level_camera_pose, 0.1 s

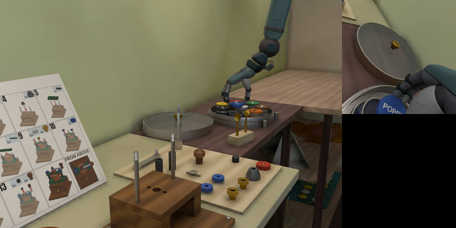R 252 302 1305, 1 100 0, -100 1 9, 45, tips 16 16 124, 24 76 126, 6 76 125. Base. Camera 1250, 0 26 97, 100 1 0
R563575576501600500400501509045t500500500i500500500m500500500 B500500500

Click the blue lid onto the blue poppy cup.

R563578573500600500400500507030t502523495i498487498m500488497
